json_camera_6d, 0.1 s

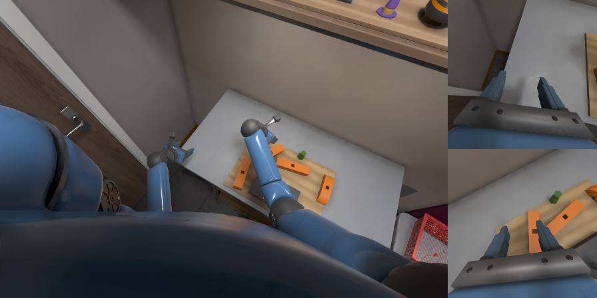R 216 -62 897, 52 6 85, 61 67 -42, 57. L -191 -5 931, 28 -23 93, 90 41 -16, 67. Base. Camera 939, 0 -46 -89
{"right": {"position": [0.216, -0.062, 0.897], "rotation": [0.598, -0.738, -0.313, 0.613, 0.672, -0.416], "gripper": 0.057}, "left": {"position": [-0.191, -0.005, 0.931], "rotation": [0.343, -0.884, -0.318, 0.898, 0.408, -0.164], "gripper": 0.067}, "base": [0.000, 0.000, 0.000]}

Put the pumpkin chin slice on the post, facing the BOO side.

{"right": {"position": [0.227, -0.040, 0.908], "rotation": [0.558, -0.700, -0.445, 0.565, 0.714, -0.414], "gripper": 0.057}, "left": {"position": [-0.151, 0.022, 0.941], "rotation": [0.286, -0.838, -0.464, 0.905, 0.396, -0.157], "gripper": 0.067}, "base": [0.000, 0.000, 0.000]}
